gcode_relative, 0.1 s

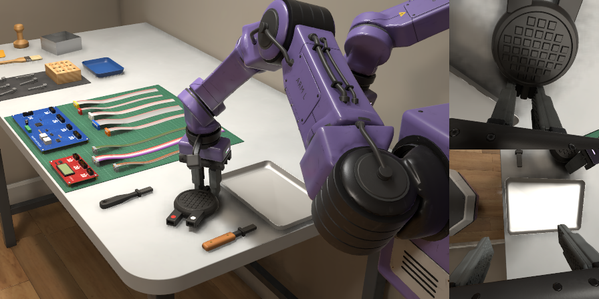R 475 39 168, 17 22 -96, 90 35 24, 94. L 619 224 18, 10 -10 -99, 70 72 0, 25. Camera -413 620 681, 82 -34 -46, -38 -92 2

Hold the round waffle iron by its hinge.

T2 G91 G1 X-1.4 Y-0.7 Z0.0 A0.0 B0.0 C-0.5 S0.0
